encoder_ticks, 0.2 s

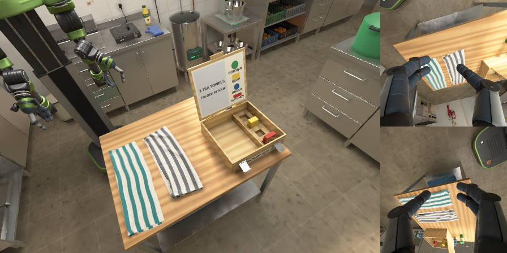R joints -9 13 143 -27 -109 -159, 479 -211 317, 19 -1 -98, -85 50 -17, 50, tips 0 -34 146, 12 33 147, -12 33 147. L joints -13 11 143 -43 -110 -139, 478 214 315, 32 0 -95, 56 81 19, 50, tips 0 34 146, 12 -33 147, -12 -33 146. Torso joints 692. Base. Camera 1492 -65 952, -52 39 -76, 69 71 -11
1951,2198,3669,1744,810,236,50,0,-34,146,12,33,147,-12,33,147,1899,2174,3675,1560,799,466,50,0,34,146,12,-33,147,-12,-33,146,692,0,0,2048

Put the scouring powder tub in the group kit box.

1953,2198,3670,1746,810,235,51,0,-34,146,12,33,147,-12,34,146,1897,2175,3675,1558,799,466,51,0,35,145,12,-33,147,-12,-34,147,692,-1,16,2032
